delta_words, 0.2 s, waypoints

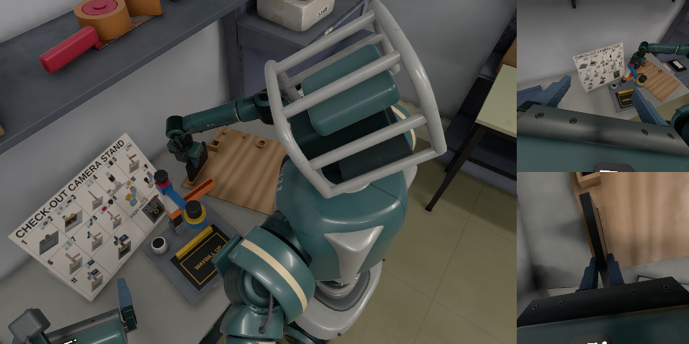R -244 949 803, 6 98 16, 93 0 -37, 17. L -261 501 164, -42 50 76, 90 14 41, 110. Base. Camera 1039, -1 78 62, 100 1 0

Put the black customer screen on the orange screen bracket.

R right 0 close 9 B500500500
